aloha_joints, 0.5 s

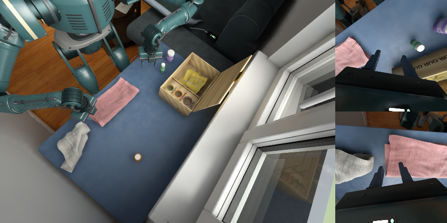R joints 35 54 -45 124 66 -101 27, 356 -229 811, -1 5 -100, -48 88 5, 41. L joints 77 49 -86 133 79 -91 55, 315 152 857, 0 0 -100, 48 88 0, 58. Torso joints 336. Base. Camera 693 -198 1576, -15 33 -93, 64 75 17
[1.341, 0.847, -1.508, 2.319, 1.386, -1.593, 0.967, 0.52, 0.613, 0.938, -0.785, 2.168, 1.144, -1.759, 0.466, 0.37, 0.336, 0.000, 0.000, 0.000]

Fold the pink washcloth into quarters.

[1.325, 0.999, -1.471, 2.297, 1.405, -1.581, 1.118, 0.58, 0.560, 0.930, -0.756, 2.121, 1.113, -1.718, 0.668, 0.37, 0.336, 0.000, 0.000, 0.000]
